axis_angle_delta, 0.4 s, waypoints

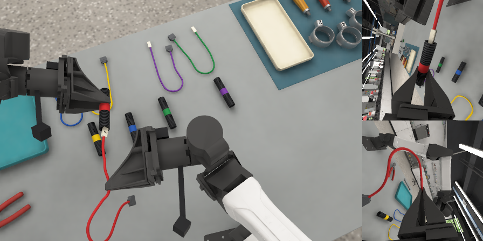R 230 -43 261, 7 100 -3, 6 2 100, 3. L 410 -41 226, -9 -91 -41, -21 42 -88, 20. Camera 154 -147 760, 32 -8 -94, -22 -98 1

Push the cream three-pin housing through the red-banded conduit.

right position: 0.4 0.0 -0.2; rotation: 0.01 0.35 0.94 0.3; gripper: 0.0
left position: 0.0 0.0 0.0; rotation: 0.24 0.96 0.13 0.1; gripper: 1.6
